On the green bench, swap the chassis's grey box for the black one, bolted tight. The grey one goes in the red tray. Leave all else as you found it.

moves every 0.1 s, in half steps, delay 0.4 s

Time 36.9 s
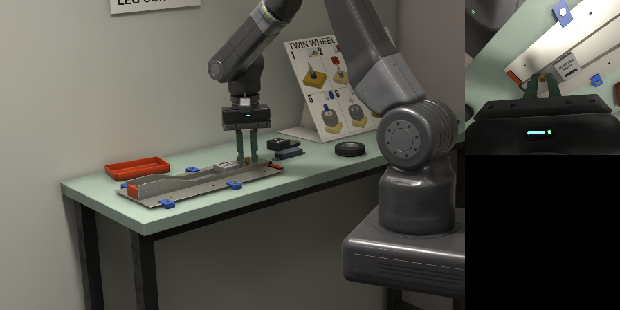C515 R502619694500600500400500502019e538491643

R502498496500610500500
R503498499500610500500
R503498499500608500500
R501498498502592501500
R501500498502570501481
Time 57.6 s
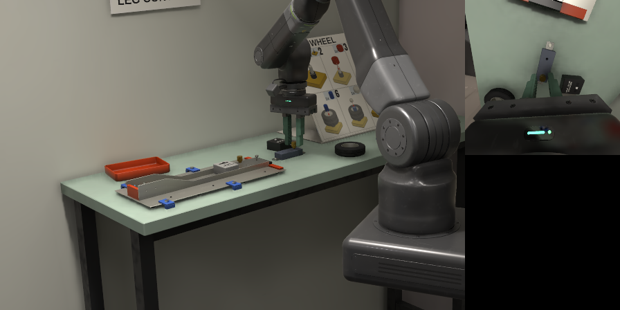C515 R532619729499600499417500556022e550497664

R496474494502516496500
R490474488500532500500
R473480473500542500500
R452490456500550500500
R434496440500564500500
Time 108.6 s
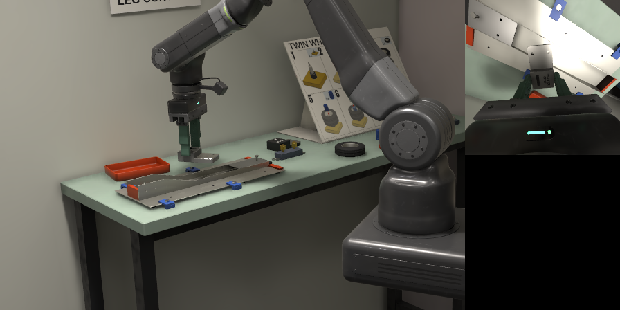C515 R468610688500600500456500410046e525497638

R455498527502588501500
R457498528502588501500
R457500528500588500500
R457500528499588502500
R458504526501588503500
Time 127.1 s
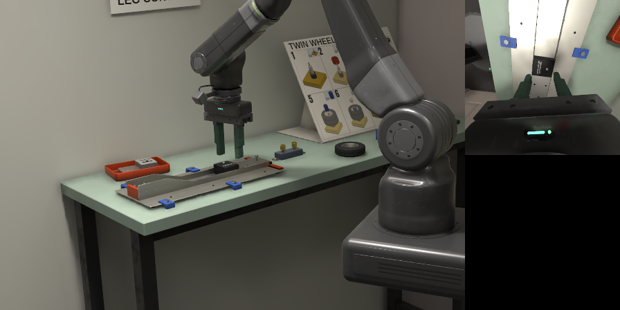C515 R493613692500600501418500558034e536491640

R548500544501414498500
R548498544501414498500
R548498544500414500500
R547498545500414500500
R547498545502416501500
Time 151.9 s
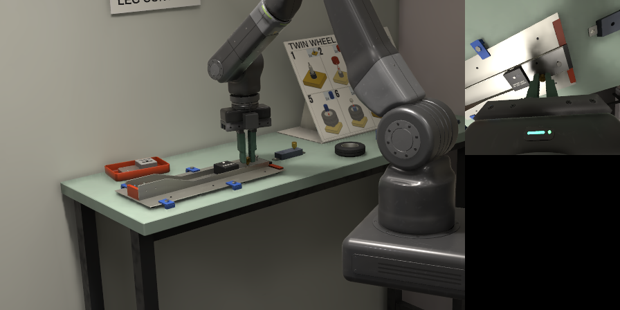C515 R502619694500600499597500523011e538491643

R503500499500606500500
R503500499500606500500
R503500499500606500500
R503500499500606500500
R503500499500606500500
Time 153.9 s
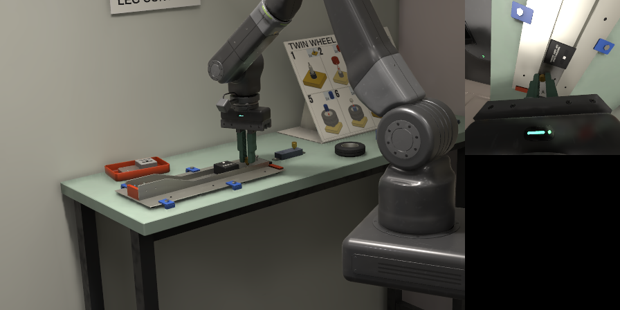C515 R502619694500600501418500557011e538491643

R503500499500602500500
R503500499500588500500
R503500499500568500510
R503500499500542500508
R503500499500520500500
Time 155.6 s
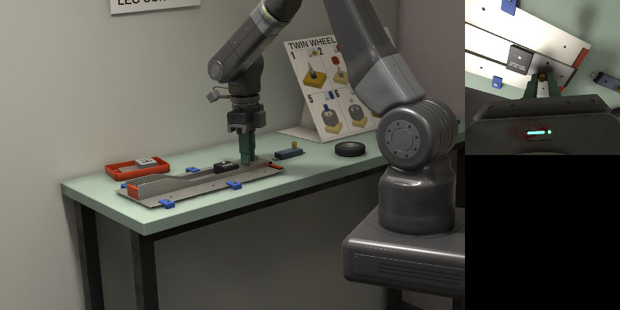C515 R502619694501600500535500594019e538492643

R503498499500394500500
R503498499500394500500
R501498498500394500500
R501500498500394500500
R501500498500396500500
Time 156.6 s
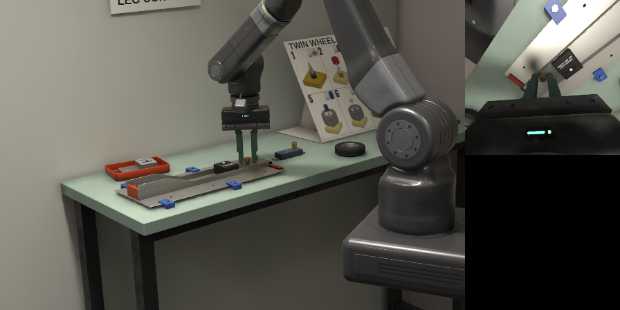C515 R502619694500600500400500494019e538491643

R503498499500394500500
R501500498500396500500
R501500498500396500500
R501498498500394500500
R501498498500394500500
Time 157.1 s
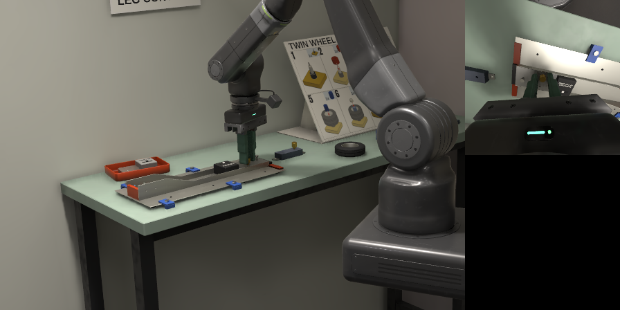C515 R502619694500600500451500413019e538491643

R502498496500394500500
R502498496500394500500
R501498498499394502500
R501498498499394502500
R503500499500396500500
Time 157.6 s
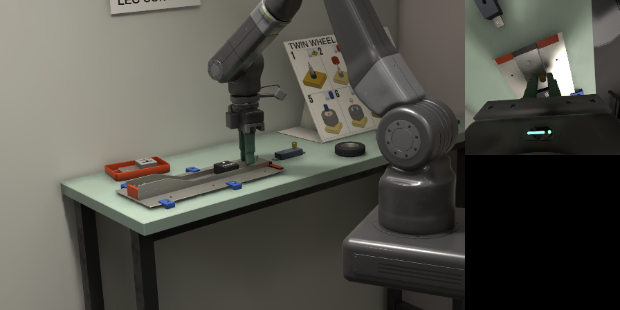C515 R502619694500600500547500411019e538491643

R503498499502396501500
R501498498502398501500
R501498498500412500500
R501500498500430500481
R501500498500458500500
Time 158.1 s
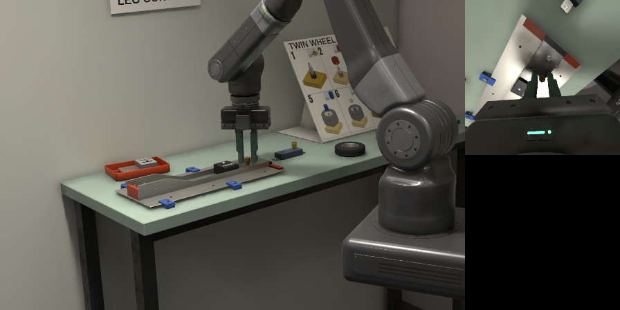C515 R502619694500600499600500491019e538491643

R501498498500482500500
R501498498500494500500
hold
hold
hold
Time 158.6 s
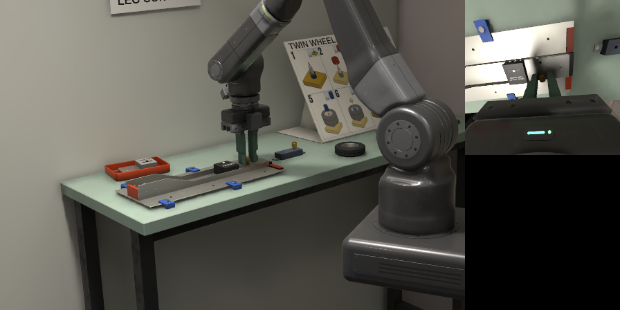C515 R502619694500600500581500559019e538491643

hold
R503498499500544500500
R503498499500590500500
R503498499500604500500
R503498499500604500500
R503498499500606500500
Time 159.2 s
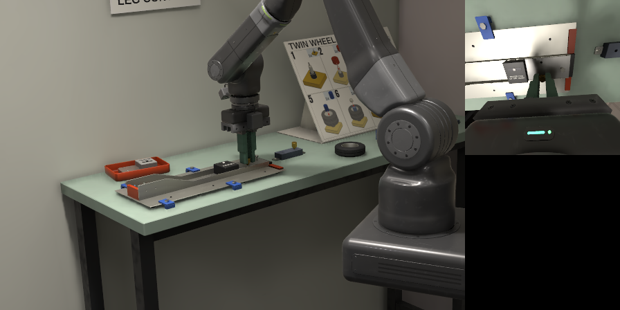C515 R502619694500600500582500558011e538491643

R503498499500606500500
R503498499500606500500
R503498499500606500500
R503498499500606500500
R503498499500604500500
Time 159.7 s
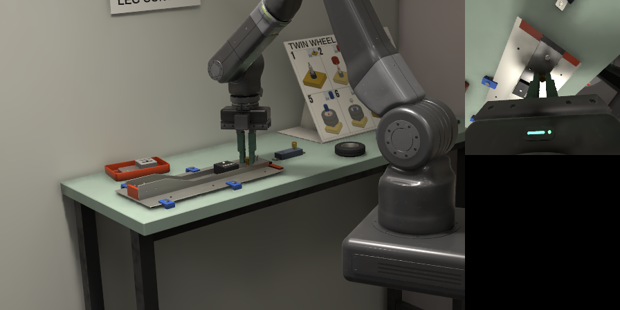C515 R502619694500600499593500464011e538491643

R503498499500604500500
R503498499500606500500
R503498499500606500500
R503498499500606500500
R503498499500606500500
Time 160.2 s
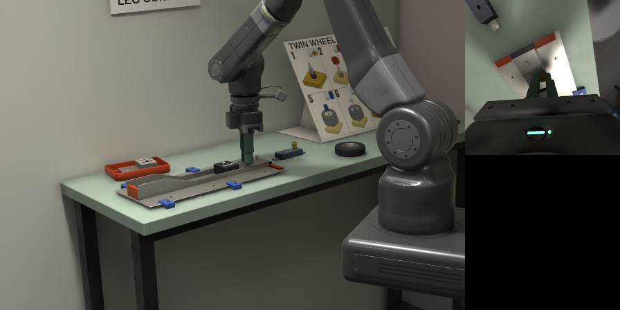C515 R502619694499600500530500405011e538491643

R503498499500606500500
R503498499500604500500
R503498499500604500500
R503498499500606500500
R503498499500606500500
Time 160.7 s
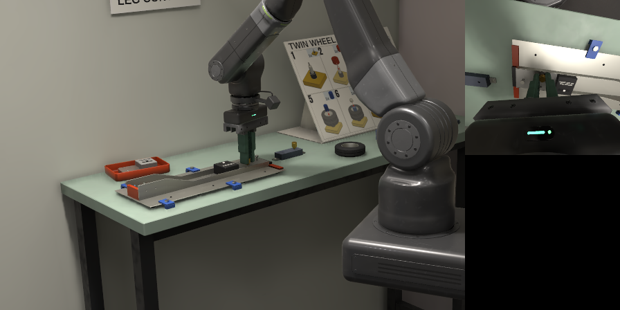C515 R502619694499600500429500430011e538491643

R503498499500606500500
R503498499500606500500
R503498499500606500500
R503498499500604500500
R503498499500604500500
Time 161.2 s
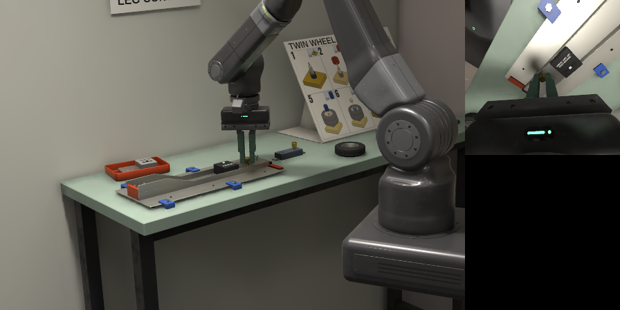C515 R502619694500600501402500521011e538491643

R501498498500606500500
R501498498500606500500
R501498498500602500500
R503498499500588500500
R503498499500570500510
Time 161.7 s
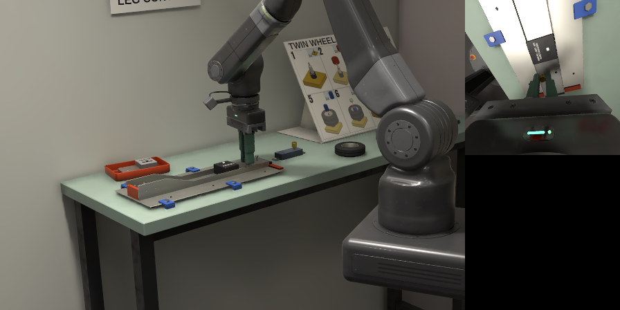C515 R502619694501600500464500593011e538491643

R503498499500542500508
R503498499500518500500
hold
hold
R501498498500500500500
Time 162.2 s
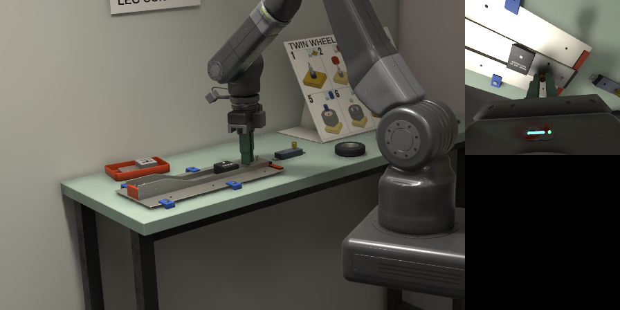C515 R502619694500600500542500591011e538492643

hold
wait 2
R501500498500456500500
R501500498500412500500
R501498498500396500500
R501498498500394500500
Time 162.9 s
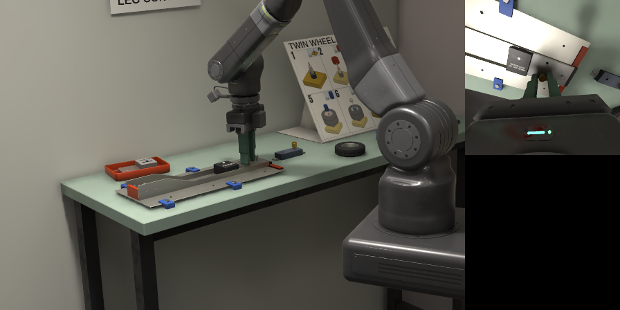C515 R502619694501600500547500588019e538492643

R501498498499394502500
R501498498499394502500
R503498499500394500500
R501498498500394500500
R501498498500394500500
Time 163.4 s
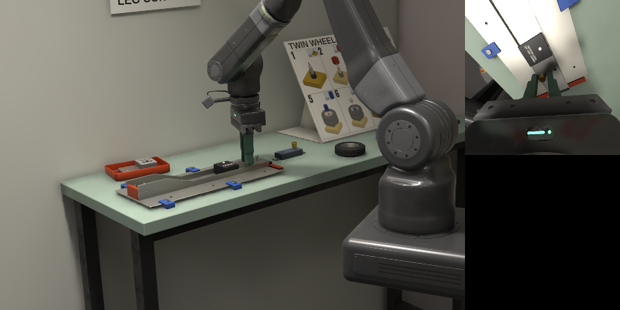C515 R502619694501600500467500594019e537492643

R501498498500394500500
R501498498500396500500
R501500498500396500500
R503500499500394500500
R503498499500394500500
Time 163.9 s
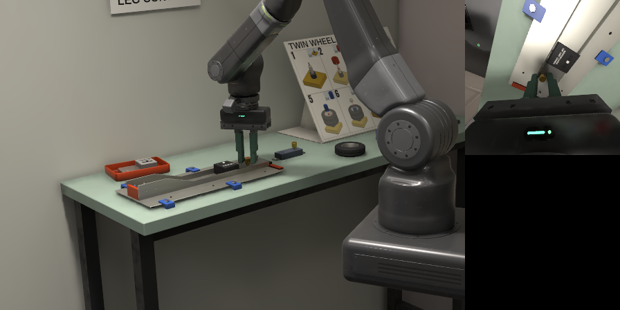C515 R502619694500600500403500523019e538491643

R501498498500394500500
R501498498500394500500
R501498498500394500500
R501498498500396500500
R502498496500396500500
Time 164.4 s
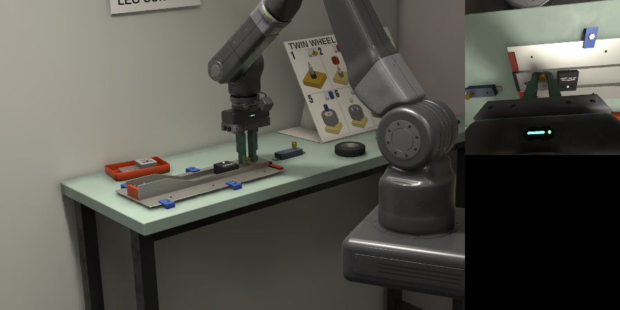C515 R502619694500600500428500431019e538491643

R502500496500394500500
R503500499500394500500
R503498499500394500500
R501498498500394500500
R501498498500394500500
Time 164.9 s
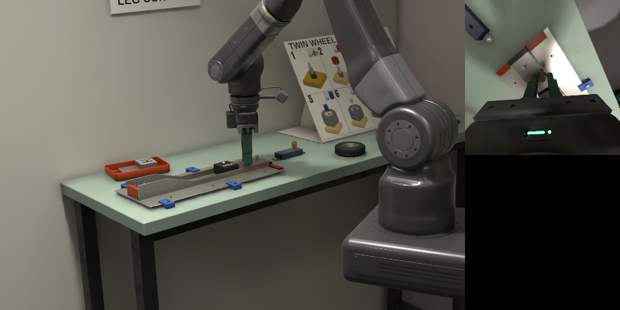C515 R502619694500600500518500402019e538491643

R501498498500394500500
R501498498499396502500
R501498498499396502500
R503498499500398500500
R503498499502412501500
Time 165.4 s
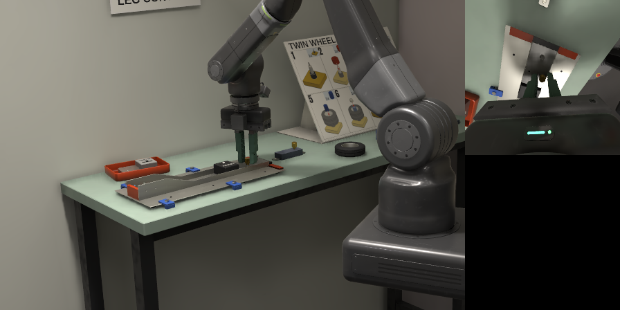C515 R502619694500600500588500453019e538492643

R501500498502430501481
R501498498500458500500
R501498498500482500500
R501498498500494500500
hold
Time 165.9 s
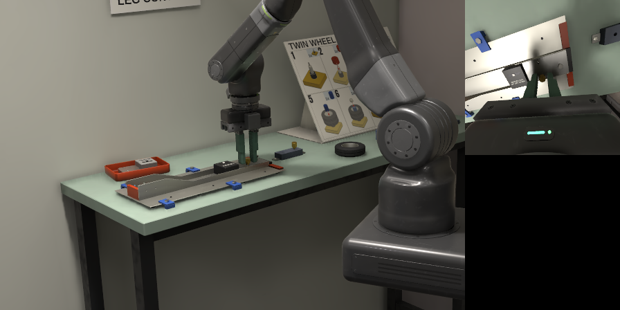C515 R502619694500600500587500549019e538491643

hold
hold
hold
R501500498500544500500
R501500498500590500500
R501500498500606500500
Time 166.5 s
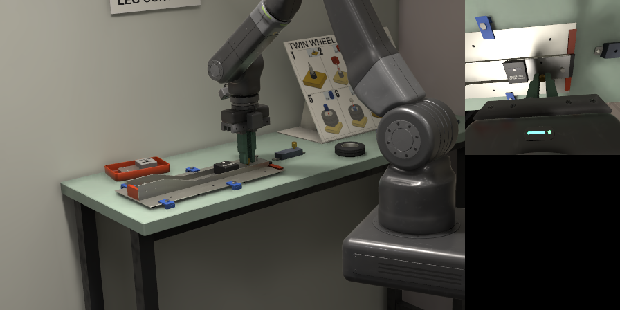C515 R502619694500600500579500561011e538491643

R501500498500604500500
R501500498500604500500
R501500498500606500500
R501500498500606500500
R501500498500606500500
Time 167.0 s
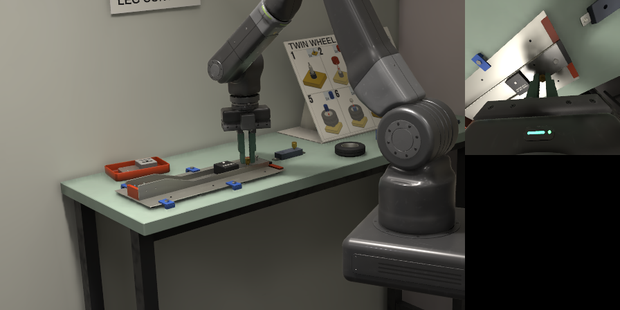C515 R502619694500600500600500503011e538492643

R501500498500606500500
R501500498500606500500
R501500498500604500500
R501500498500604500500
R501500498500606500500
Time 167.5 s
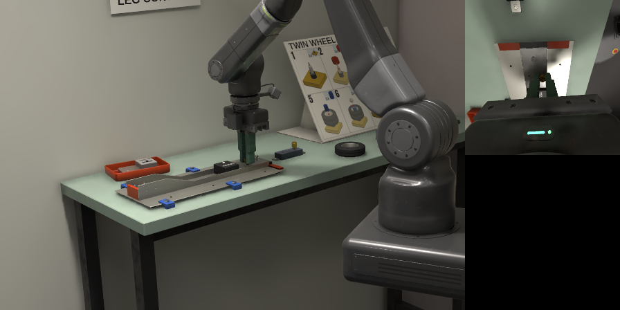C515 R502619694500600500557500418011e538491643

R503500499500606500500
R503500499500606500500
R501500498500606500500
R501500498500606500500
R501500498500606500500
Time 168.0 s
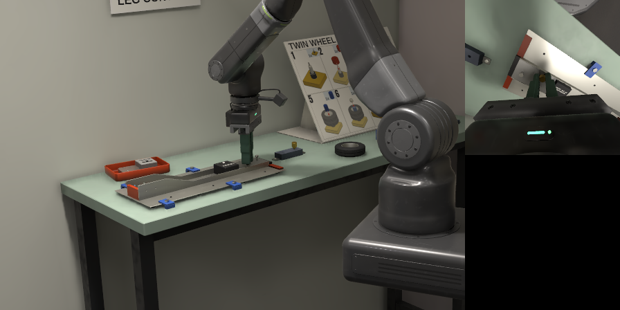C515 R502619694500600500471500404011e538491643

R501500498500606500500
R501500498500606500500
R503500499500604500500
R503500499500604500500
R501500498500606500500
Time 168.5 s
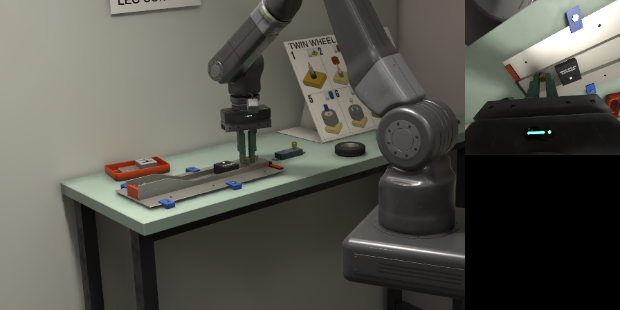C515 R502619694500600500402500482011e538491643

R501500498500606500500
R501500498500606500500
R501500498500606500500
R501500498500606500500
R501500498500602500500
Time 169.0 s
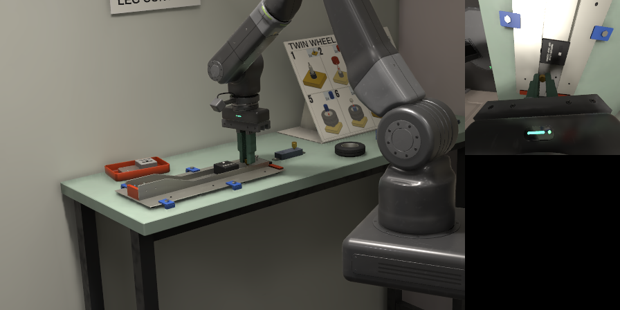C515 R502619694500600500431500573011e538491643

R501500498500588500500
R501500498500568500510
R501500498500542500508
R501500498500518500500
R501500498500506500500
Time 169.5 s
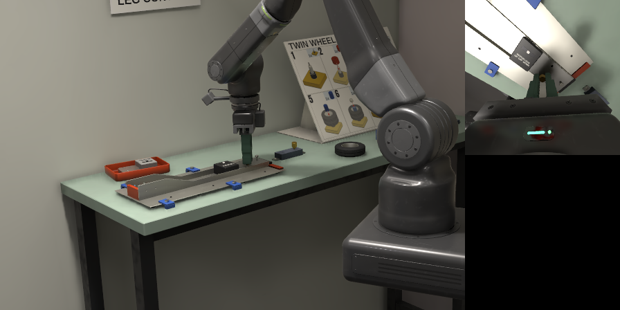C515 R502619694500600500513500599011e537492643

hold
hold
hold
hold
R503498499500454500500
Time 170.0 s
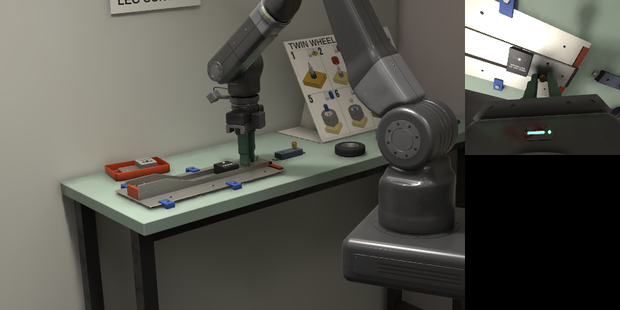C515 R502619694501600500547500588019e537492643

R503498499500410500500
R501498498500394500500
R501498498500392500500
R501498498500392500500
R503498499499394502500
R503498499499394502500
R503498499500392500500
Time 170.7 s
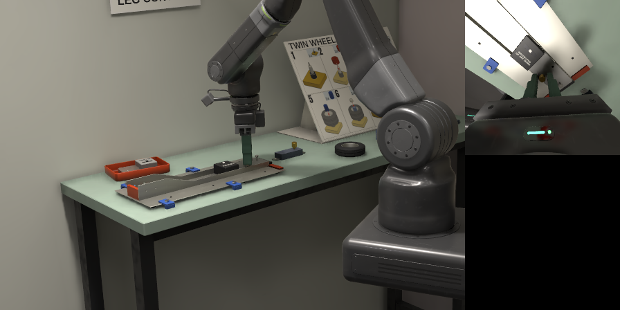C515 R502619694501600500505500600019e537492643

R501500498500392500500
R501500498500394500500
R501498498500394500500
R502498496500396500500
R501498498500410500500
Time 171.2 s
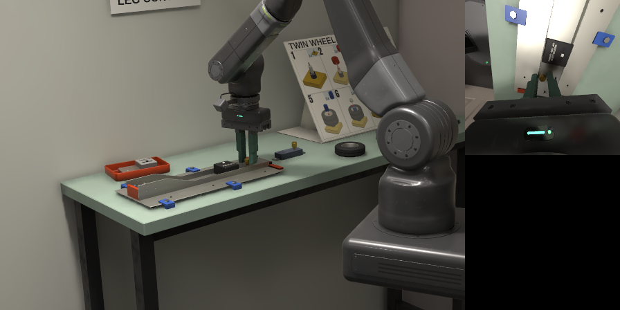C515 R502619694500600500413500549019e538491643

R501498498500430500481
R501498498500458500500
R501500498500482500500
hold
hold
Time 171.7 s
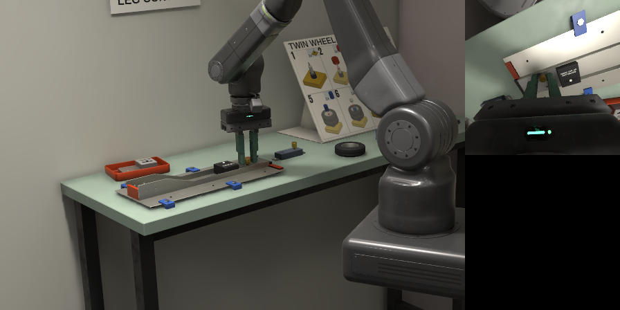C515 R502619694500600500410500457019e538491643

hold
hold
hold
R503498499502544501500
R503498499502590501500
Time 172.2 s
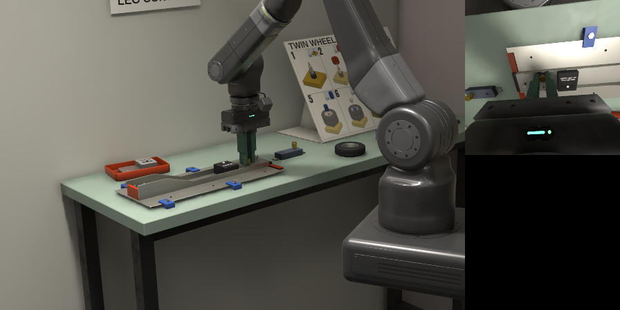C515 R502619694500600500420500440011e537492643

R503498499500606500500
R503498499500606500500
R503498499500606500500
R501498498500608500500
R501498498500608500500
R501498498500608500500
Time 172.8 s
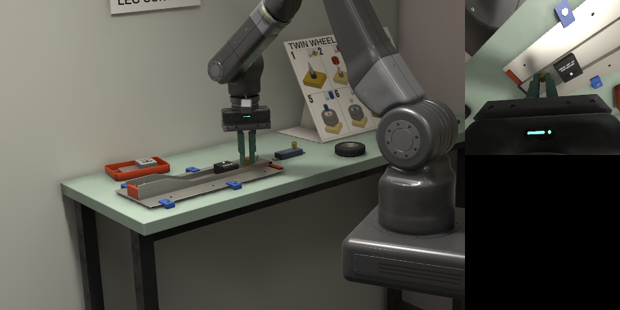C515 R502619694500600500400500499011e538492643

R503498499500608500500
R503498499500610500500
R501498498501610498500
R501498498501606498500
R501498498502592501500
